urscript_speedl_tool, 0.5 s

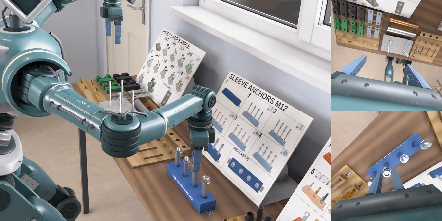R 113 674 1085, -1 100 0, 0 0 100, 26. L -188 458 1645, 0 100 0, 40 0 -92, 110. Base. Camera 1547, 1 42 91, 100 -4 0

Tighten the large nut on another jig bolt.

speedl(in_tool([0.000, 0.000, 0.000, 0.00, 0.00, -2.19]), a=5) # right
rq_move(195) # right
speedl(in_tool([0.000, 0.000, 0.000, 0.00, 0.00, 0.00]), a=5) # left
rq_move(0) # left
set_base([0.000, 0.000, 0.000])
